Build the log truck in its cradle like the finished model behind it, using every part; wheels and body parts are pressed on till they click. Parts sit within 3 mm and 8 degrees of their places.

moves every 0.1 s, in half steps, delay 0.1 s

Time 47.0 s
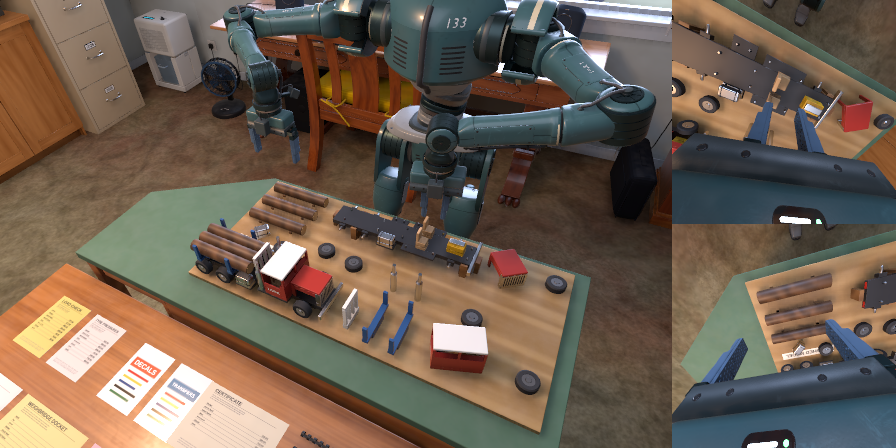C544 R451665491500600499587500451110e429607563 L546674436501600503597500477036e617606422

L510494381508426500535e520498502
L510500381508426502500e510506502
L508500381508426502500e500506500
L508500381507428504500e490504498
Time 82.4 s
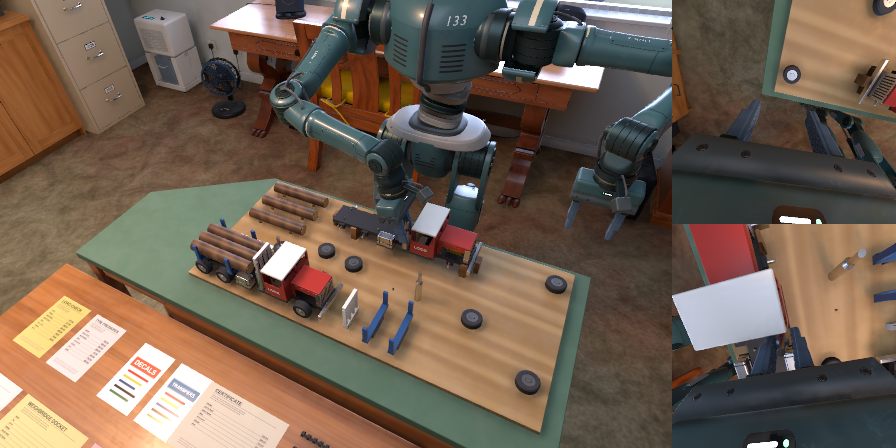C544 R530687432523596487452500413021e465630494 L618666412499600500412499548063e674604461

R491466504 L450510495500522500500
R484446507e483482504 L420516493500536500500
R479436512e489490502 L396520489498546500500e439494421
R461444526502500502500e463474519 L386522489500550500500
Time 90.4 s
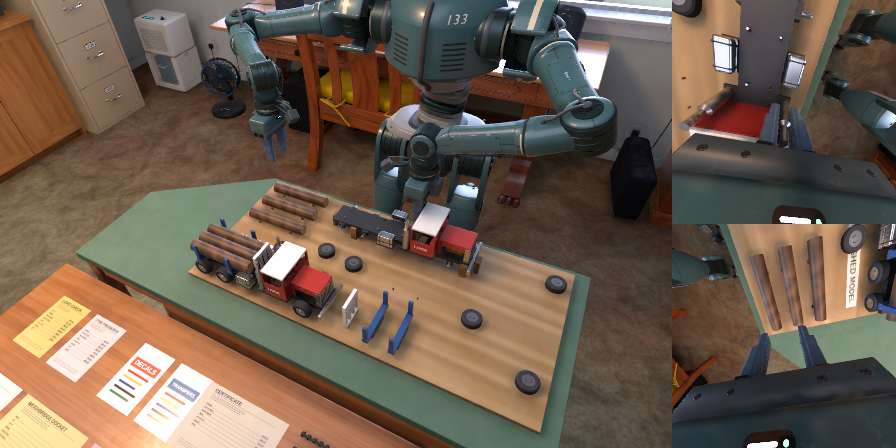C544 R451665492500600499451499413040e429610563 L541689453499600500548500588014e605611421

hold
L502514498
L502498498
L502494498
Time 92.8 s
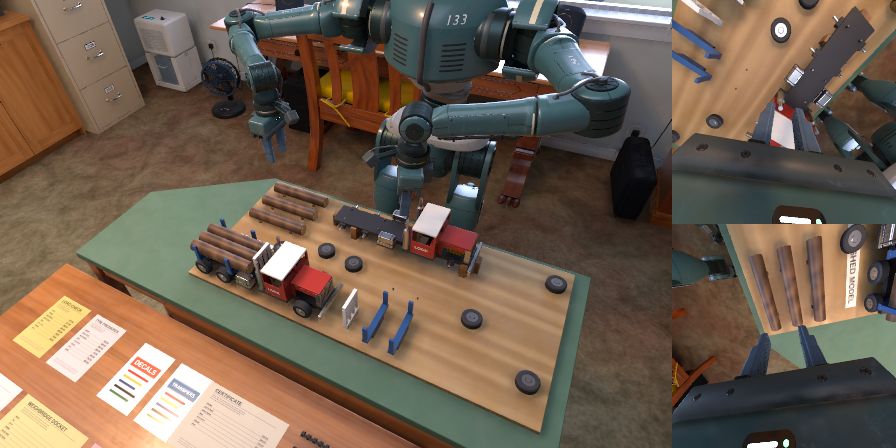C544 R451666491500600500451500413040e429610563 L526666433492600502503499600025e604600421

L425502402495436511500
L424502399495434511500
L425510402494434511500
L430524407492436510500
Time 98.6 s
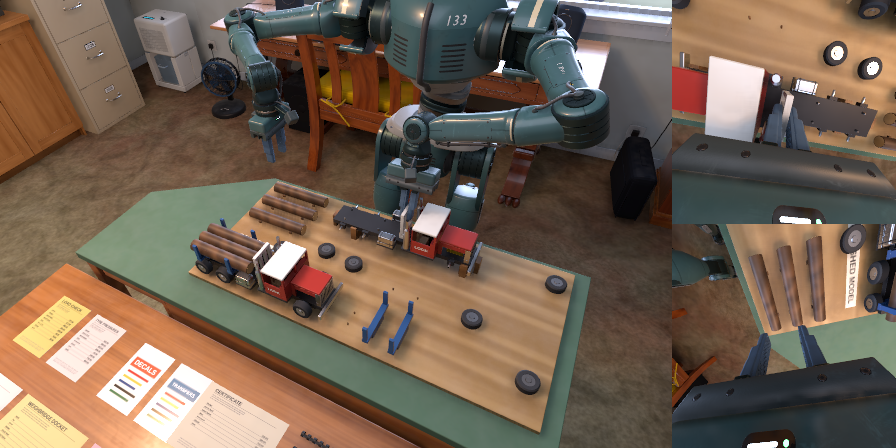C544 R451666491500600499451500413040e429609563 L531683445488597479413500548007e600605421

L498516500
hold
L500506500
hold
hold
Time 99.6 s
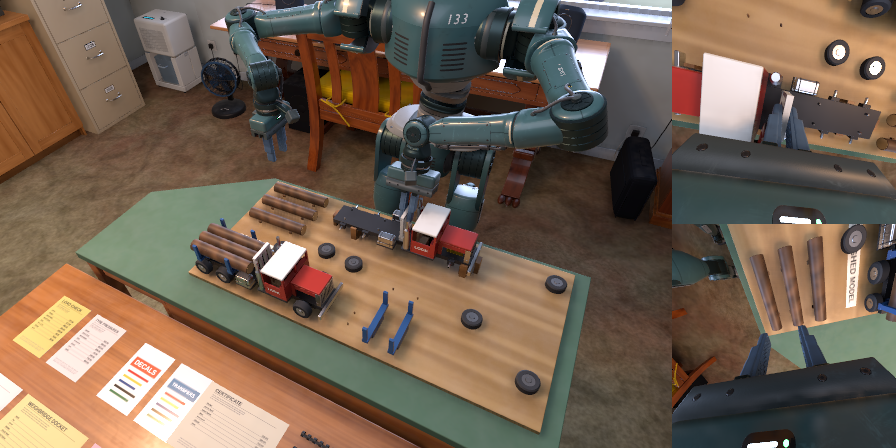C544 R451665491500600499451499413040e429609563 L531685445487597477413499548007e599607421

hold
L500516500
L500498500
L500494500
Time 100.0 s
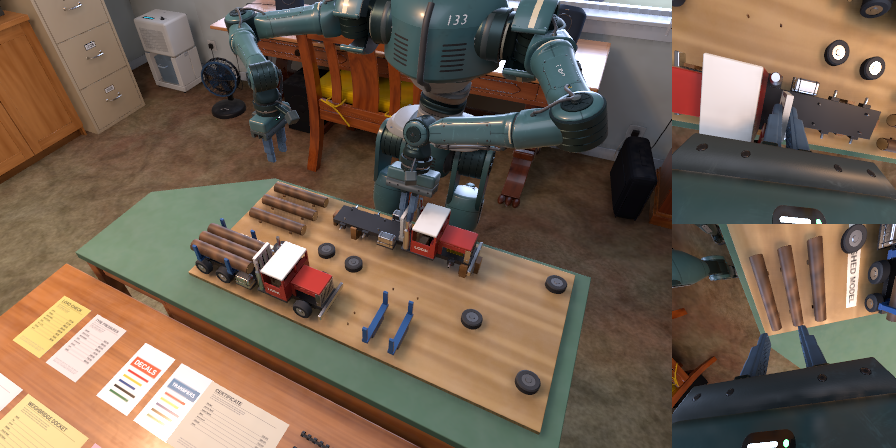C544 R451666491500600499451500413040e429609563 L531685445487597478413499548007e599608421

hold
hold
hold
L502494502500500500510
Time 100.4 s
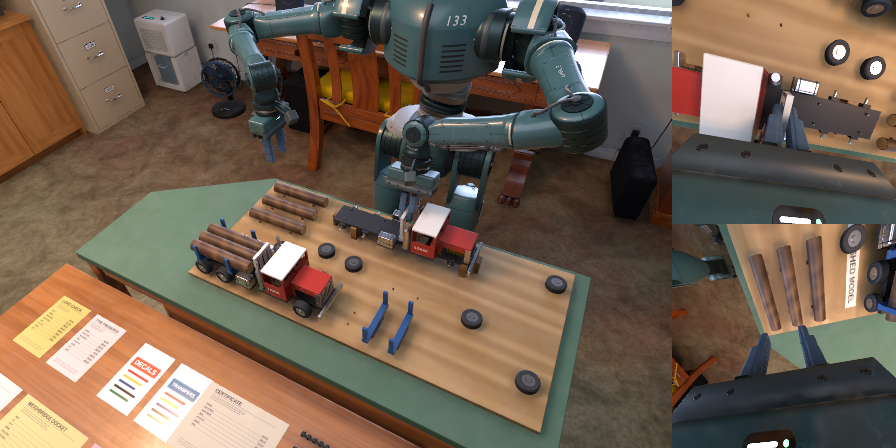C544 R451665491500600499451500413040e429609563 L531684445487597478413499548007e600608421

L502494502500500500507
L502498500
hold
L500498500
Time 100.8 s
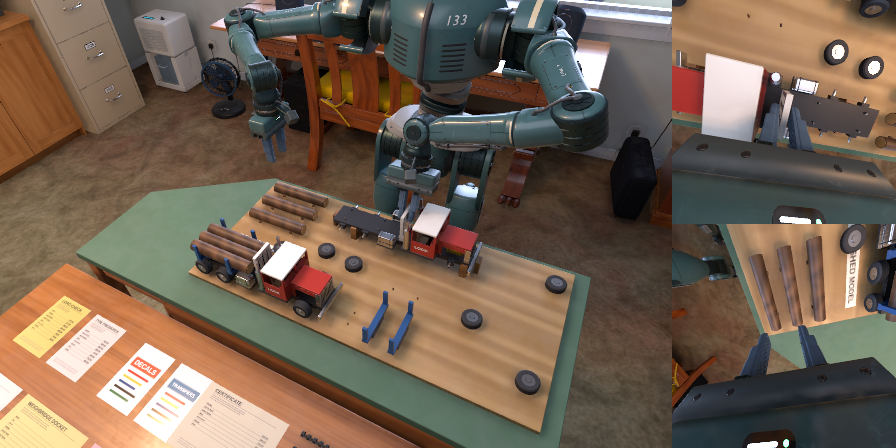C544 R451665491500600499451500413040e429609563 L531684446487597478413499548014e600607421

L502484502
L505466507e502474498
L505446507
L501432496500500500518
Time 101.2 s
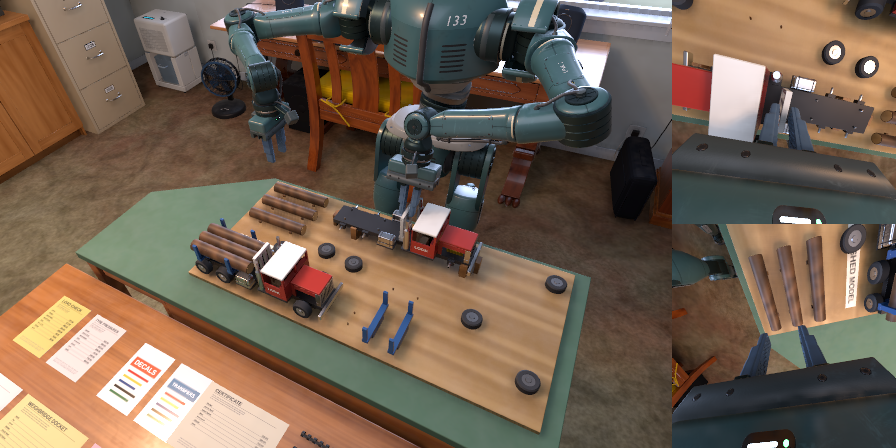C544 R451666491500600500451500413040e429609563 L532679446487597478413499549014e600605421

L484444453
L467466407502500498500
L456486382
L455496378502500498500e492498500
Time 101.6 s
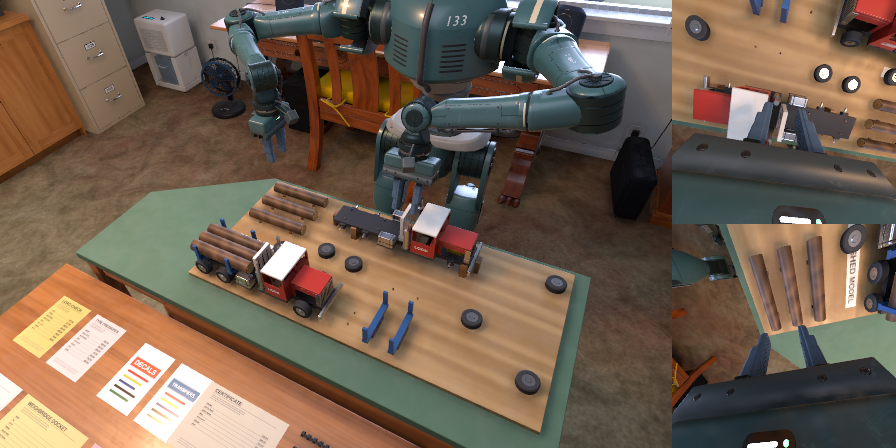C544 R451665491500600499451500413040e429609563 L528669434488597479413499548032e603599421

L455500380502500498500e477504501
L453502377e465510502
L453510377502500498500e456518505
L456522384e443524508
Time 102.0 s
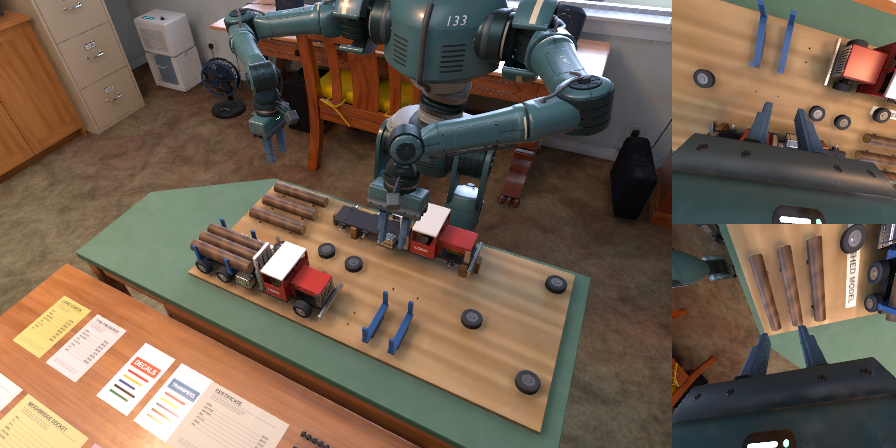C544 R451666491500600499451500413040e429609563 L518669408489598481412499548032e599599421

L463556406
L474590433500500500500
L485588464
L495566487500500500500
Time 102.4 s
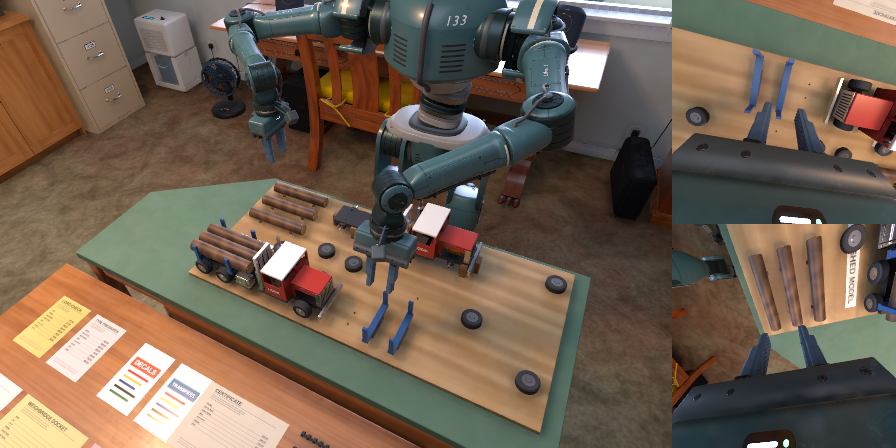C544 R451666491500600499451500413040e429609563 L511681390489598483412499548032e587607423

L498536498
L498516502
L498504502
hold
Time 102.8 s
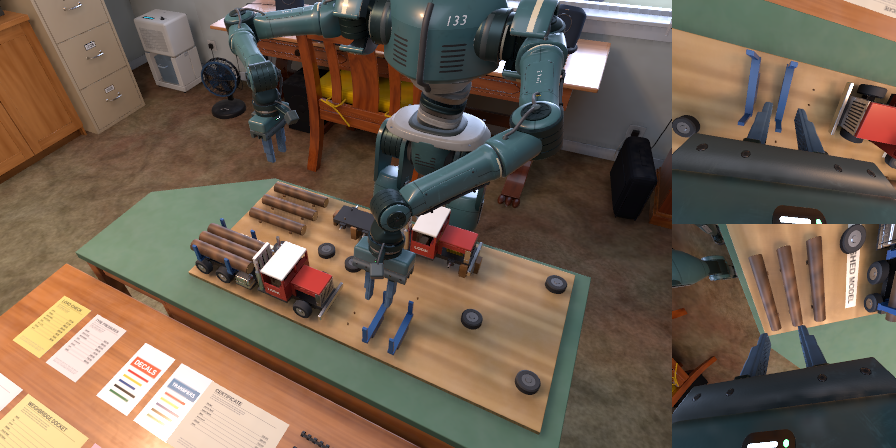C544 R451666491500600499451500413040e429609563 L511688389489598483412499548032e584613425

hold
L498510498
L497524497
L495544495
L494558490
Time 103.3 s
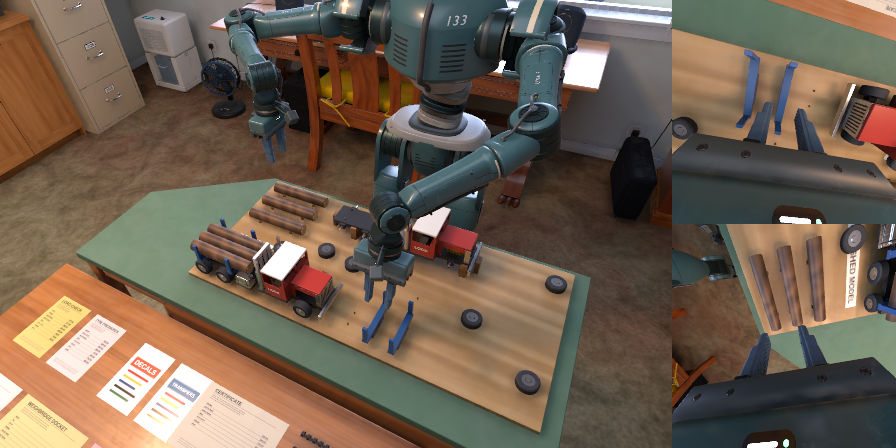C544 R451666491500600499451500413040e429609563 L510690389489598483412499548032e583614425

L492566488500502500500
L492564488
L493544492
L497524497
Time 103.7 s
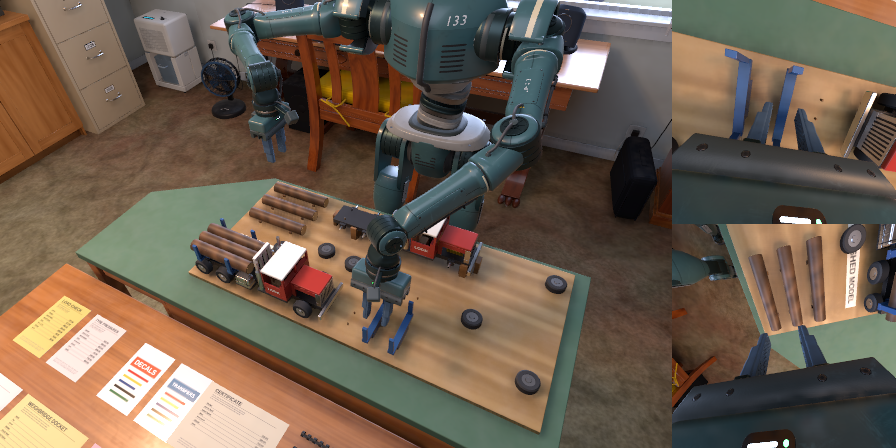C544 R451666491500600499451500413040e429609563 L509703387489598483413499549032e577622429

L498508498
hold
hold
L500500500500500500468
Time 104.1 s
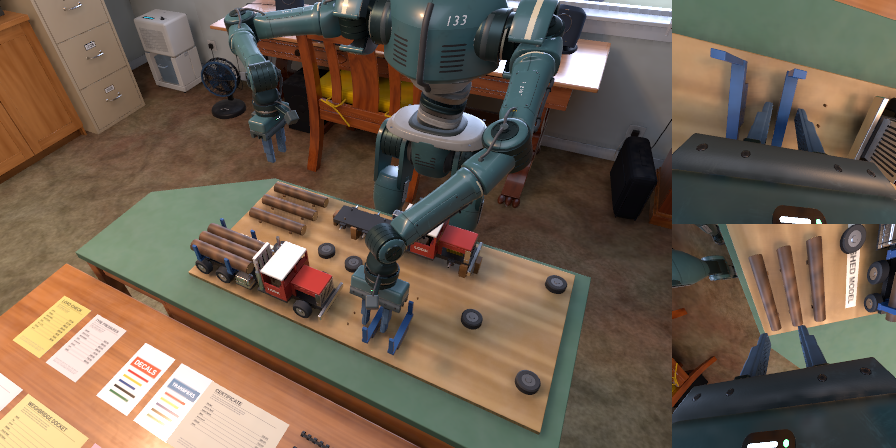C544 R451666491500600499451500413040e429609563 L509706386489598483413499549032e575625431

hold
hold
hold
hold
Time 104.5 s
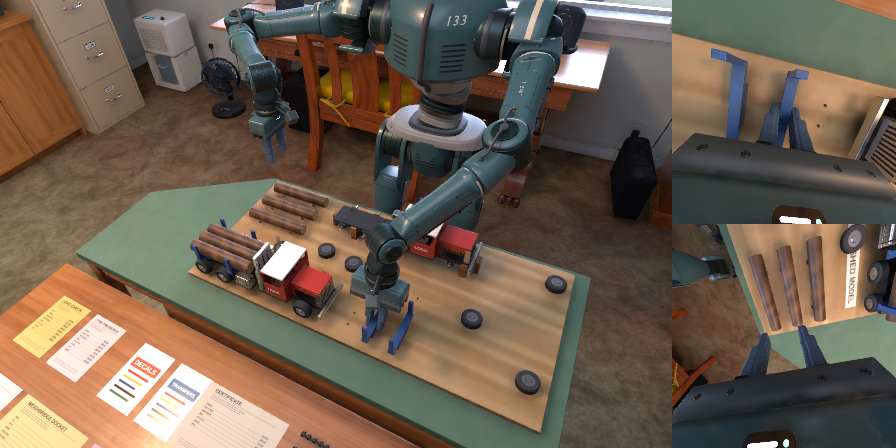C544 R451666491500600499451500413040e429609563 L509706386489598483413499549014e575625431

hold
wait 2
L500484502
L499462504
L500430508
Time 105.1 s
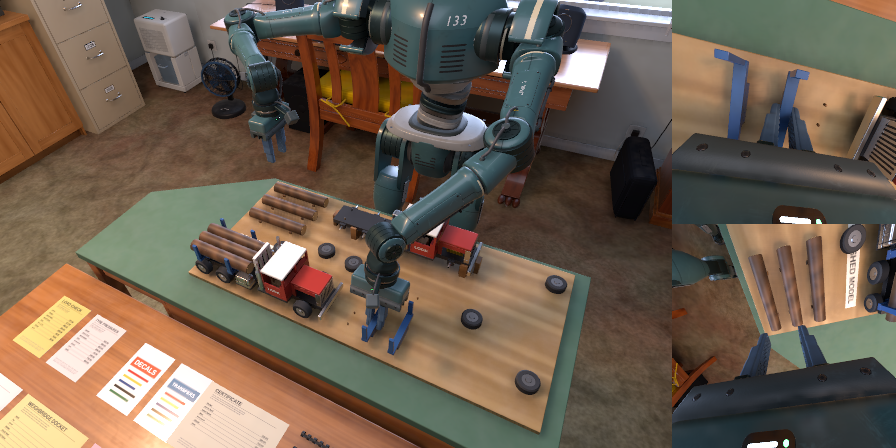C544 R451666491500600500451500413040e429609563 L509704386489598483413499549013e576624430

L504412521
L509418553
L513440589
L517470610
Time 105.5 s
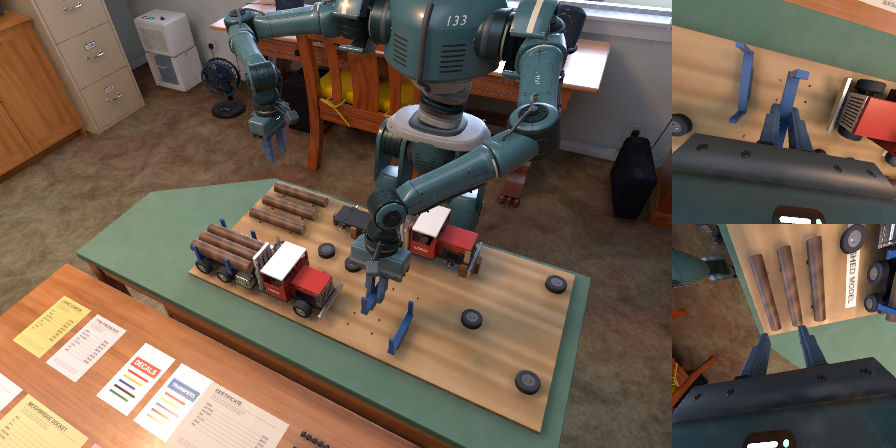C544 R451666491500600499451500413040e429609563 L510688394489598482413499549013e583614425

L515488618e524474491
L516500622
L516502624
L516502624
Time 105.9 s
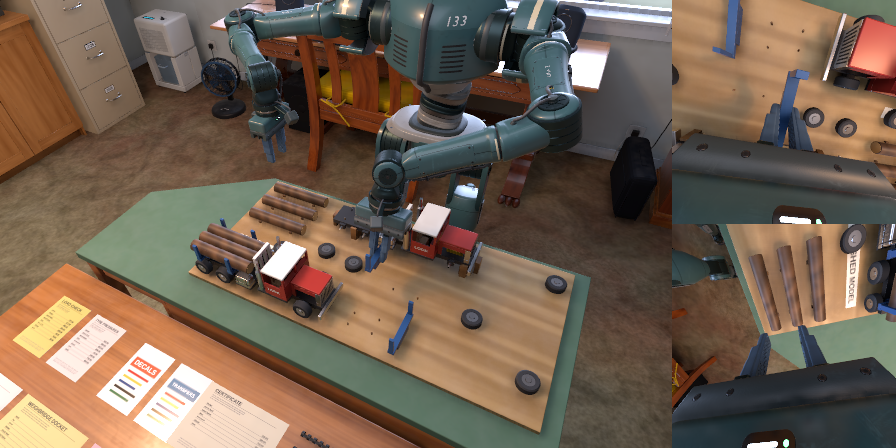C544 R451666491500600500451500413040e429610563 L513685419489598483413499549013e590608423

L514502624
L514506622
L514516616
L511526582e467516511
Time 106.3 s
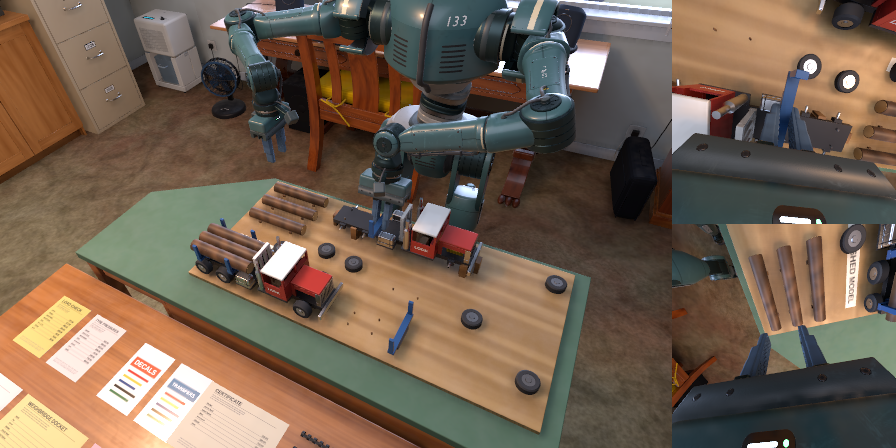C544 R451666491500600499451500413040e429610563 L516686445489598483413499549013e587608423

L507532544
L501524515500498500500
L500514502
L500506500500500500500
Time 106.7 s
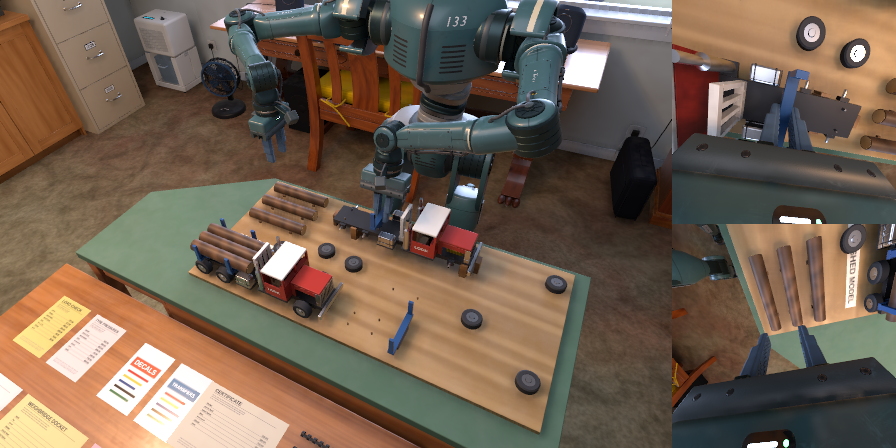C544 R451666491500600500451500413040e429610563 L517691453490598483412499548013e583612425

hold
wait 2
L500502498
L500506498
L502510500
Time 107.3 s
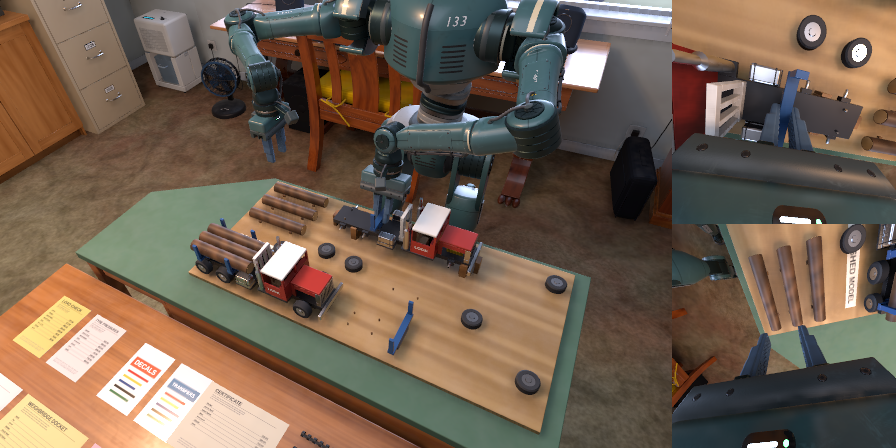C544 R451666491500600499451500413040e429610563 L517692453490598483412499548013e583612425

L501512504
L500514502
L500516500
hold
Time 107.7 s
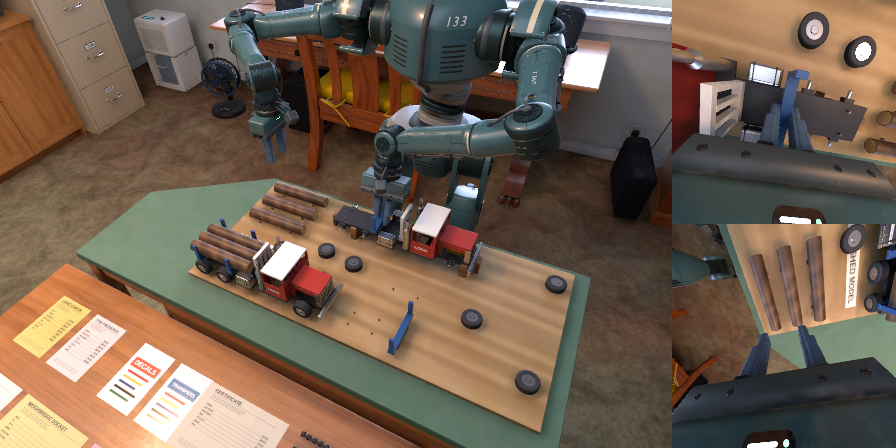C544 R451666491500600499451500413040e429610563 L517694454490598483412499548013e582614425

hold
hold
L500520500
L500534502
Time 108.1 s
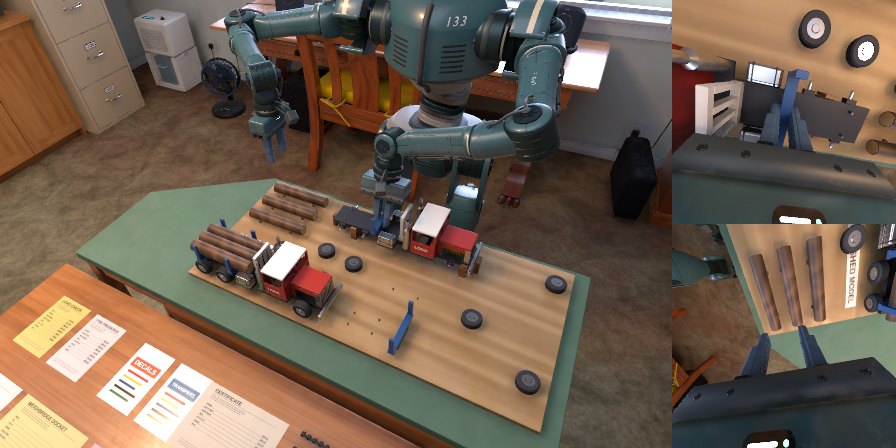C544 R451666491500600499451500413040e429610563 L517695453490598483412499548013e583614425

L500538502
hold
hold
hold
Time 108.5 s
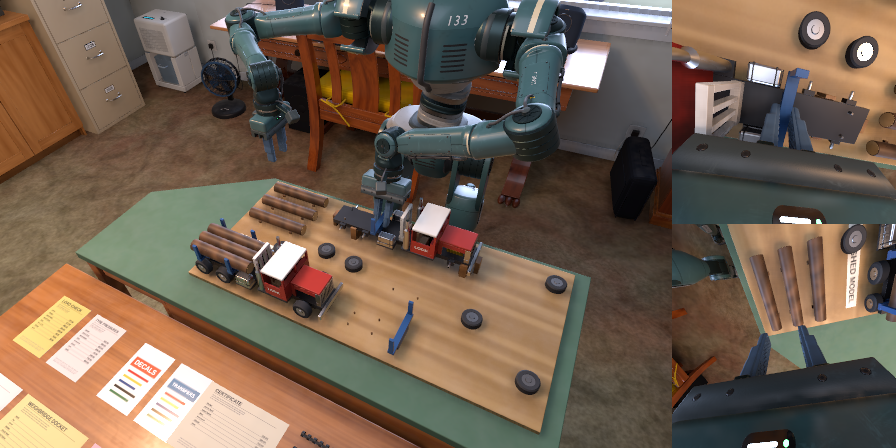C544 R451665491500600499451499413040e429610563 L517695453489598481412499548013e582615425

L502516500
L502498500
L500494502
L500494502
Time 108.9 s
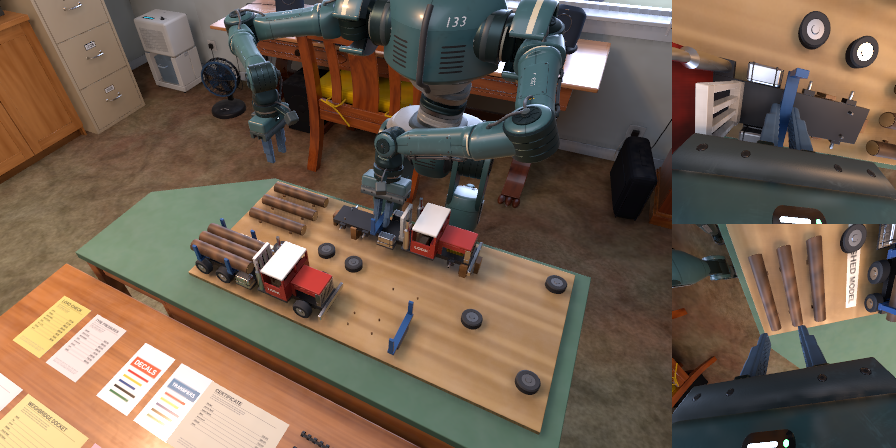C544 R451666491500600500451500413040e429610563 L517695453489598482412499548013e583615425

L500494502
hold
L500494502502502500510
L500494502502502500507
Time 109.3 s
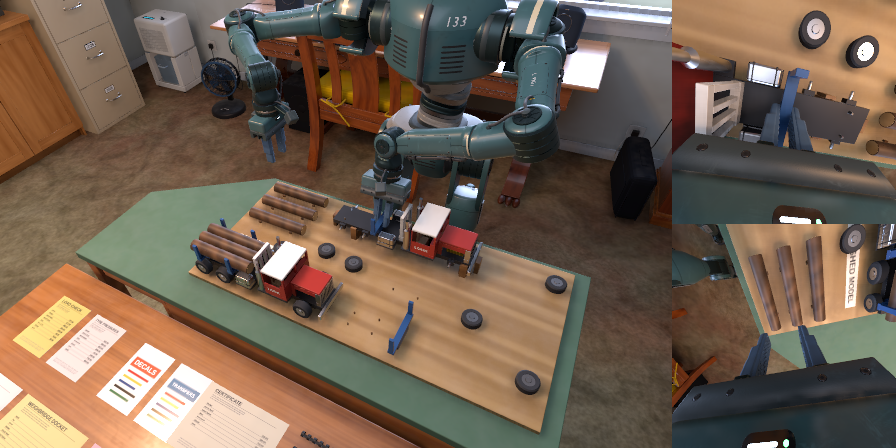C544 R451665491500600499451500413040e429610563 L517695453490598483412499548013e583615425

L502496500
hold
R495502505 L502498500
R466500534 L502484502
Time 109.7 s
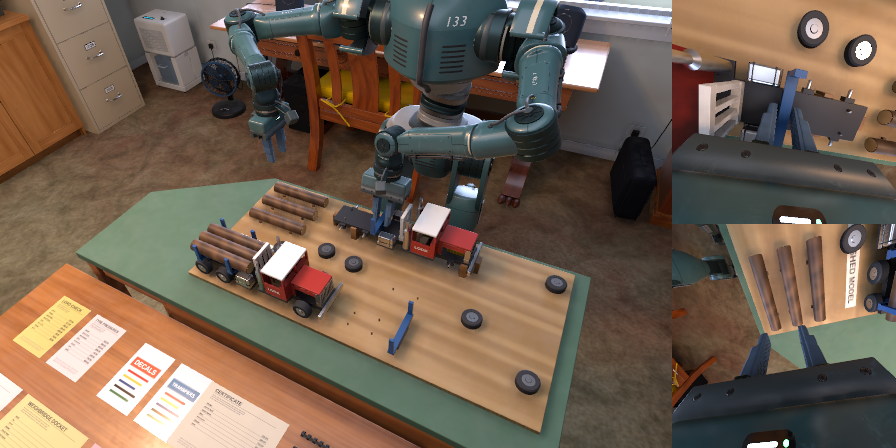C544 R451666491500600499451500413040e429610563 L517694454489598484413499549020e583614425

R439500562 L503464505
R434500567 L502434500498498500500e503454495
R450500552 L504410491498498500512
R472500527 L505404458
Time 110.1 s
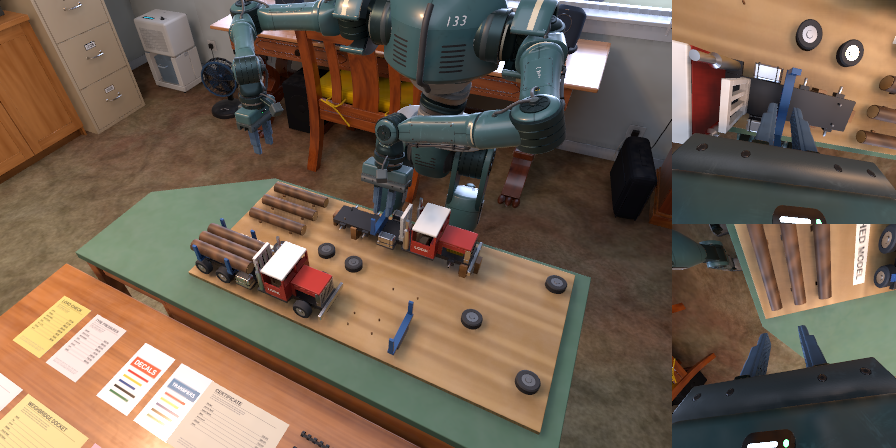C544 R440666502500600499451499413040e432607576 L518684454489598483412499548020e584609424

R490500508 L508418424
L507448393
R500500500 L508480379
L510496371
